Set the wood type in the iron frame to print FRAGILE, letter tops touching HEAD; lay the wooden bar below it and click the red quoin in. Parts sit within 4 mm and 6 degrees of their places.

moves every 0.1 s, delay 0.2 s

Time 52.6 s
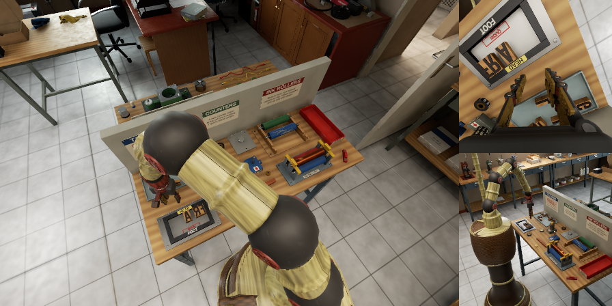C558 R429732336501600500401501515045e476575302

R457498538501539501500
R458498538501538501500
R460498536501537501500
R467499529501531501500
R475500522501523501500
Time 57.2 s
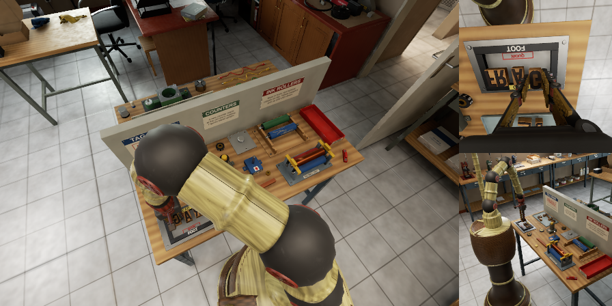C558 R439735312500600499410500456028e478570290

R501509499
R501513499
R501512499
R502508499
R502505499
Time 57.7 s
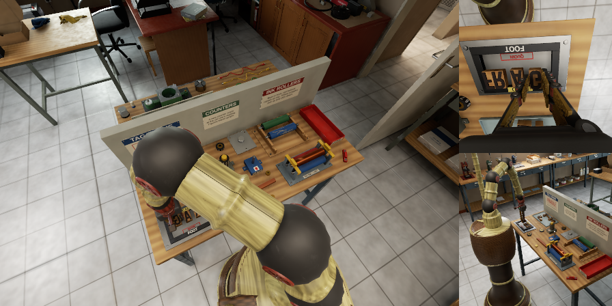C558 R439738312500600500410500456028e476573292

R504501500
R505499501
R507499502
R507499502
R507499501
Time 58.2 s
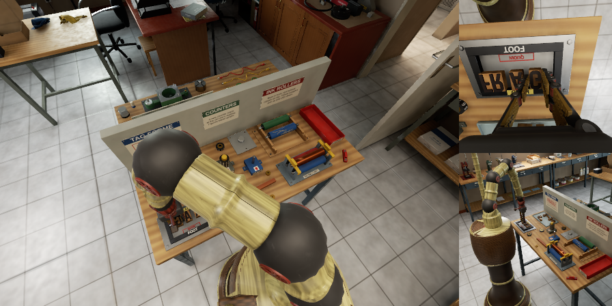C558 R440741313500600500410500456028e475575293

R506499501
R504499501
R503499502
R502499502
R502500502
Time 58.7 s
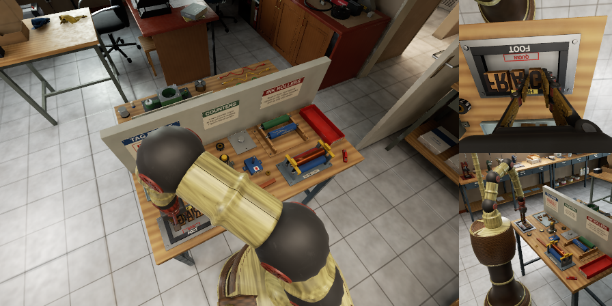C558 R442741314500600500410500456028e476575294

hold
hold
R501499500500500500510
R501499500500500500505
hold
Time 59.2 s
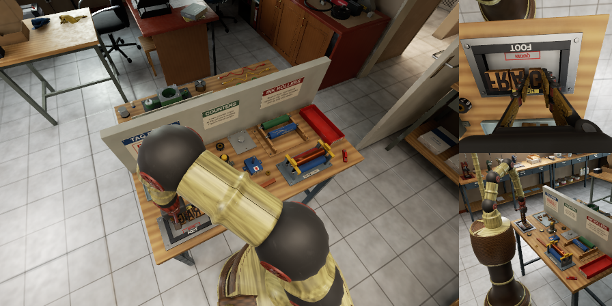C558 R442741315500600500410500456028e476575295

hold
hold
hold
hold
hold
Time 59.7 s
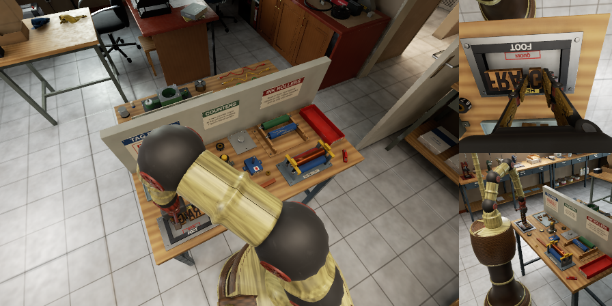C558 R442741315500600500410500456033e476575294

R501492500
R500486502500498500500
R497479509500494500497
R493476519500488500500
R488481532500481500500
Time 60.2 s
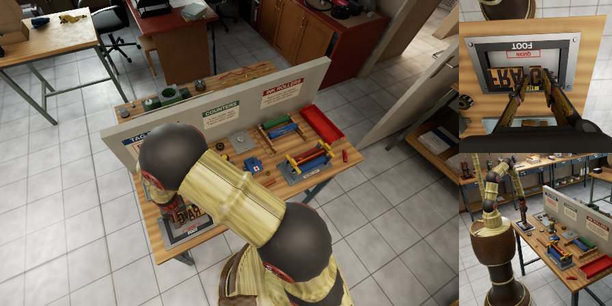C558 R442738316500600500411500454033e478573294

R484490542500475500500
R481497550501470500500
R479498554501468500500
R480499554501467500500
R480498554501467501500
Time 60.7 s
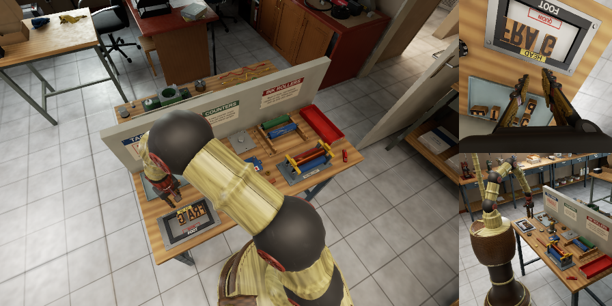C558 R434732337500600500438500422030e479574301

R480498553501467501500
R480498553501467501500
R480498553501468501500
R480498550502469501500
R484499542502474501500
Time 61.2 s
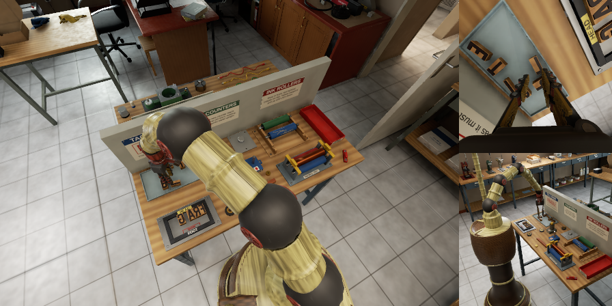C558 R423732365500600500493500400030e477585314

R488500531501480501500
R494503518501488501500
R498506508501494501500
R500506502
R500504500
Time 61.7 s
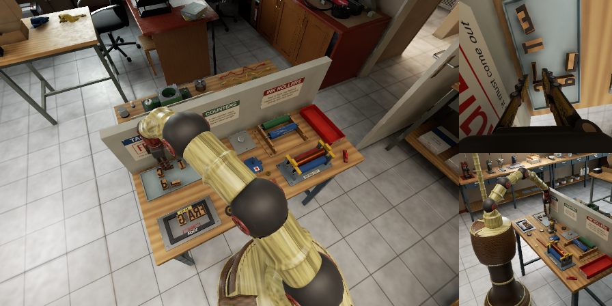C558 R416734382500600500530501404030e475598322

hold
hold
hold
R500501498501499500494
R499504497
R499510497
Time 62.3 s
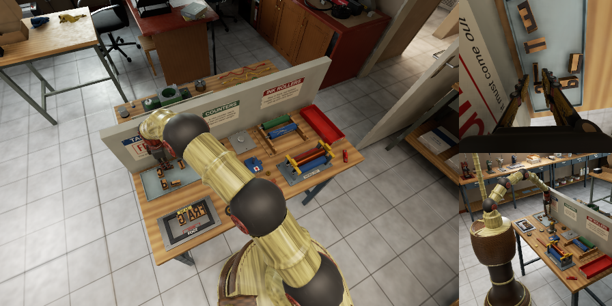C558 R416736383499600501530501405030e474600323

R499513499
R501512499500500501482
R501506500
Re494507506
hold
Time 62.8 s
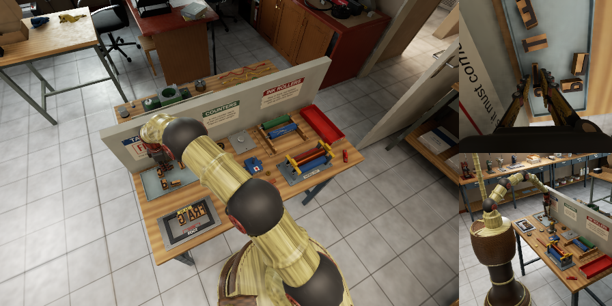C558 R415742383499600502531502405021e473604324

hold
hold
R501492498
R501484497500501500500
R503474493500504500500
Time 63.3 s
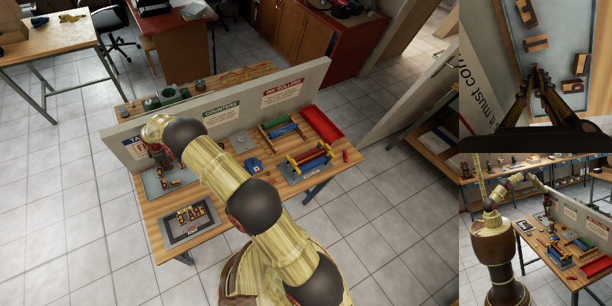C558 R415742383499600502531502405013e473604324

R505471485500508499500
R509478470500516499500
R512489456500524499500
R516496445499530500500
R517497441499533500500
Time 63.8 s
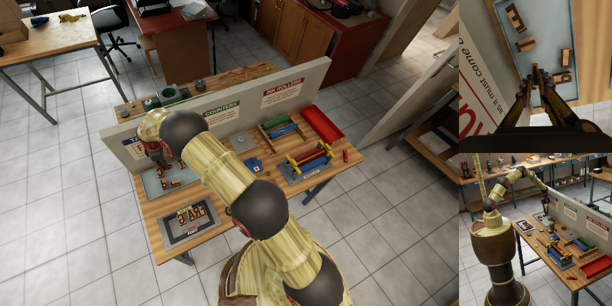C558 R417732376499600502519502402013e474593319

R518498438499534499500
R518498437499535499500
R517498437499536499500
R517498437499536500500
R517498439500534500500
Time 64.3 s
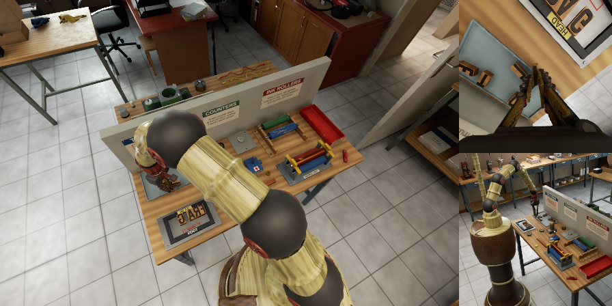C558 R425732346500600502461502408013e476579305

R517499442499532500500
R514502452499527499500
R510505464499521499500
R506506480499513500500
R503505491
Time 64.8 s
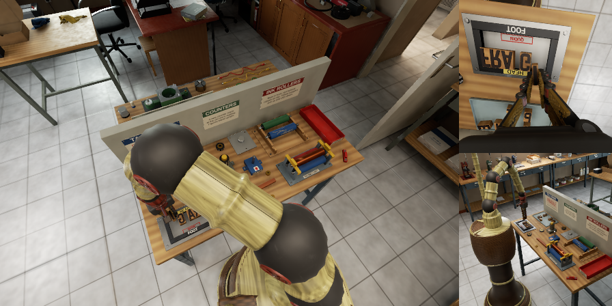C558 R433732316501600502416502446013e476571291

R501501497
R501499498500500500500
hold
R501498499
R501499500
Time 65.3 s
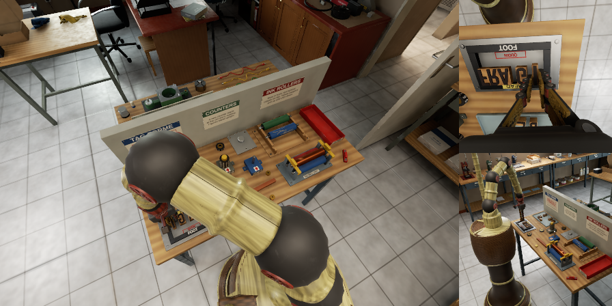C558 R434735311502600501410502456013e475572288

R500504500
R500510500
R500513500
R501512500
R501508499
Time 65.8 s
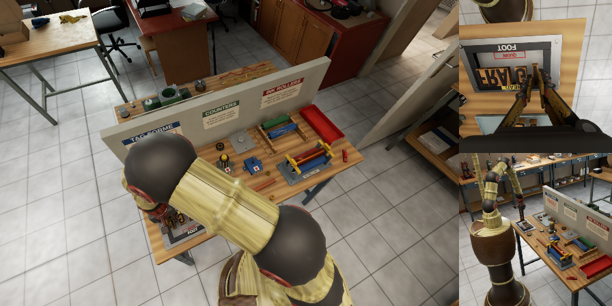C558 R433737311502600501410502456013e473574289

R502504499
R503500500
R505499501
R506499502
R507499502
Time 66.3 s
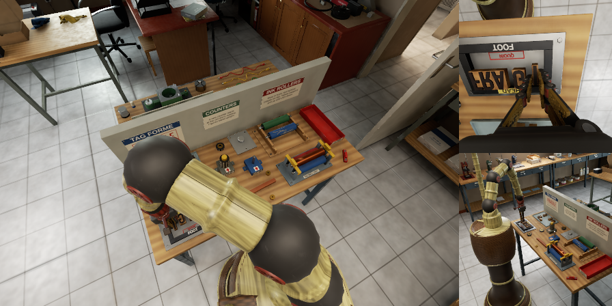C558 R434742311502600501410502456013e472577290

R507499502
R506499502
R504499502
R503499501
R502499501
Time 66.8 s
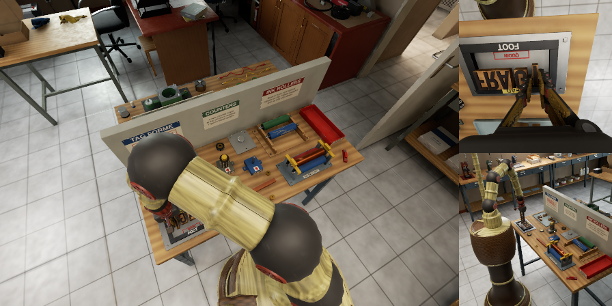C558 R436742313501600501410502456013e473576292

R502499502
R502499501
hold
hold
R501499499500500500510
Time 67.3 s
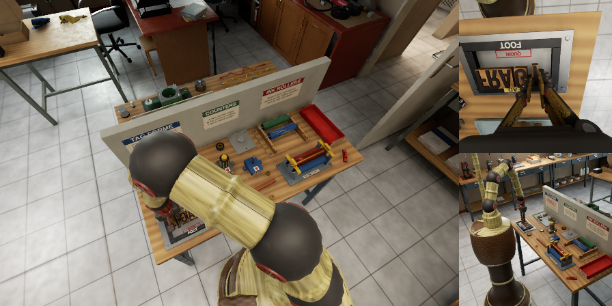C558 R437742314501600501410502456013e473577292

R501499499500500500505
hold
hold
hold
hold
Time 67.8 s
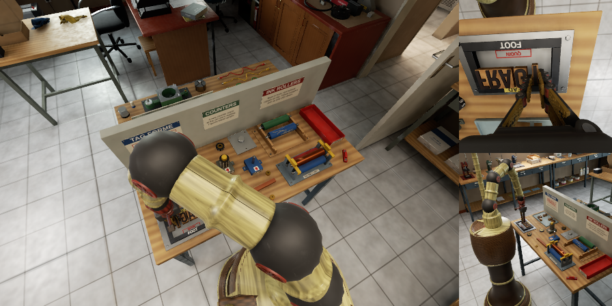C558 R437742314502600501410502456015e473576292

hold
hold
R501492500
R501486502500498500512
R499479510500491500500
R497476519500482500521
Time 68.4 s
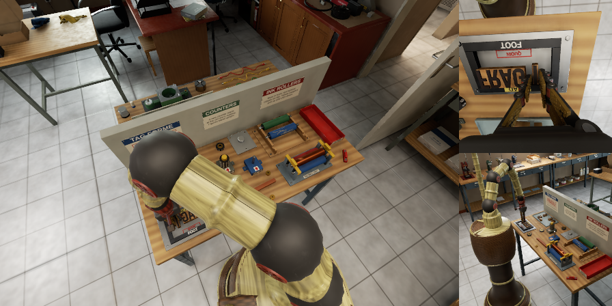C558 R437740314502600501411502455018e473576292

R494481533500471501500
R493491544499462501500
R491497552499456500500
R489498555500452500500
R490498555500451501500
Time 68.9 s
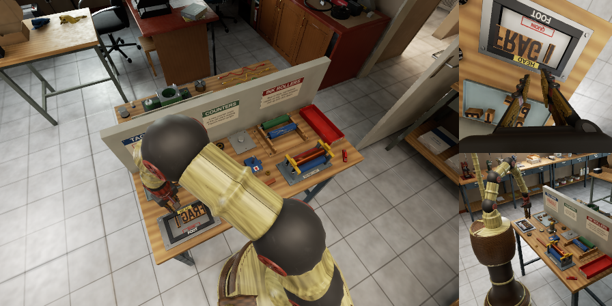C558 R434733330500600500441501419029e477573298

R491498551500453501500
R493498543500461501500
R495500532501470501500
R498504519501481500500
R499506508501491500500
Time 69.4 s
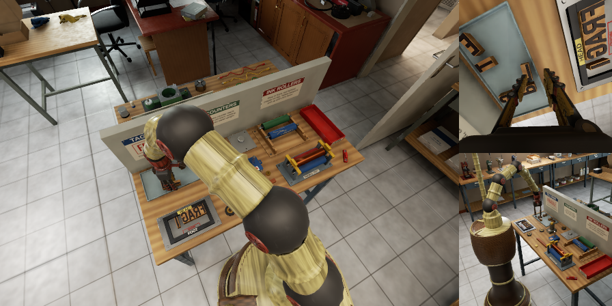C558 R429733356500600499516499401039e479581311

R500506502501497500500
R501504500
R501501499
hold
hold
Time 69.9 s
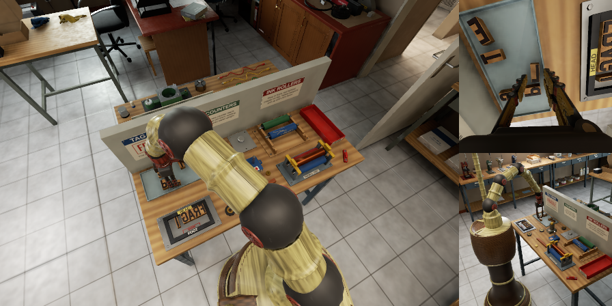C558 R428736360500600500529500404039e478585314

R503501500500500501494
R505504501
R505508501500501500500
R503510500
R502510499
R501506499501500500481
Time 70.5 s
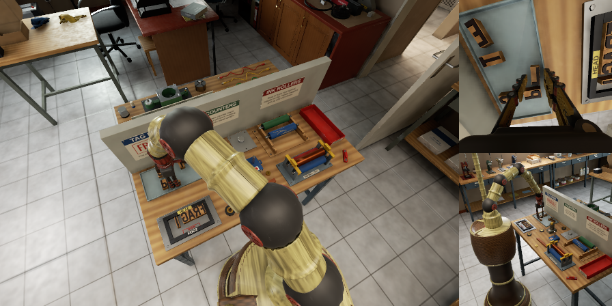C558 R429738361500600500529500404039e477587315

hold
hold
hold
hold
R503498500500500501494
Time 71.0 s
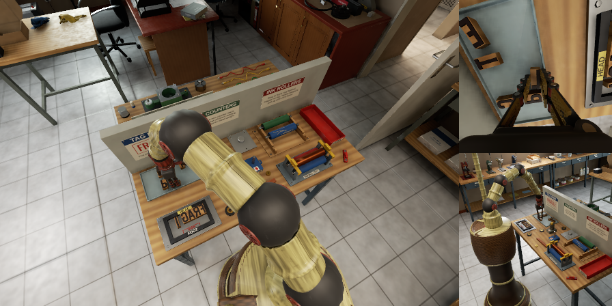C558 R430742361500600500528500404023e477589316

R506498501
R508498501
R508498501500500500510
R505498500500500500508
hold
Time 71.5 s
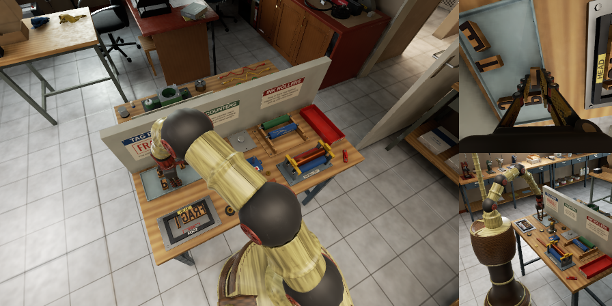C558 R431742361499600500528500404022e478589316

hold
hold
hold
hold
hold
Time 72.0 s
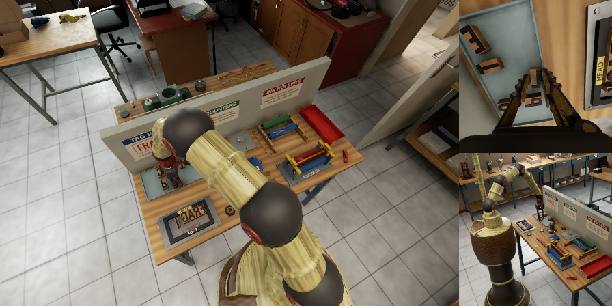C558 R432742361499600500528500404030e478589317

R502492499
R501487499500502500516
R501484499500509500500
R501486498500518500530
R501490499500529500500
R501495500500538499500
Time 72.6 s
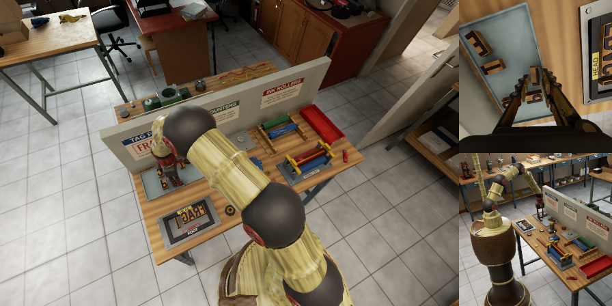C558 R432738361500600500520500402030e479586316

R501498500500545499500
R500498499500549500500
R501498498500551500500
R501498498500550500500
R501498499500544500500
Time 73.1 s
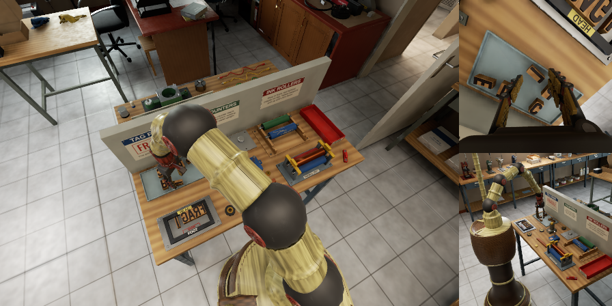C558 R432736361500600500446500416060e480585315

R501498499500537500500
R501498499500526500500
R501498499500516500500
R501498499500507500500
R501498499500502500500
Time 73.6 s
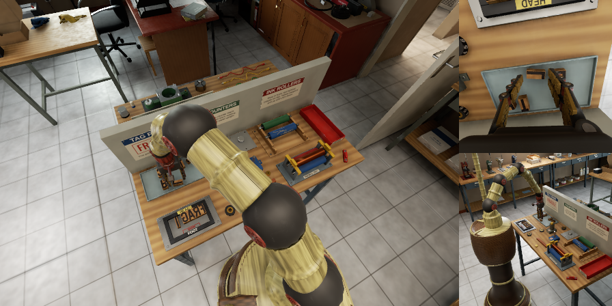C558 R432736361500600500406500467060e480585315

hold
hold
R501501498500502500500
R501504498500504500500
R501508498500504500500
R501510499500502500484
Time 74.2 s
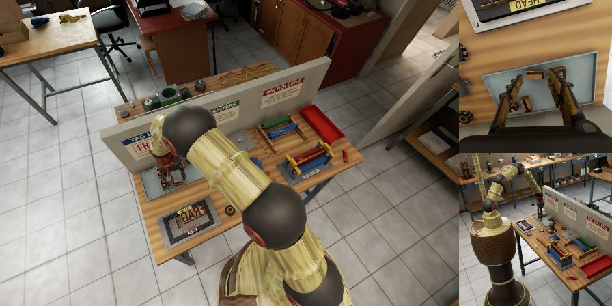C558 R432737361500600500404500473060e479585315

R501509499
R501506499
R501502499
hold
hold
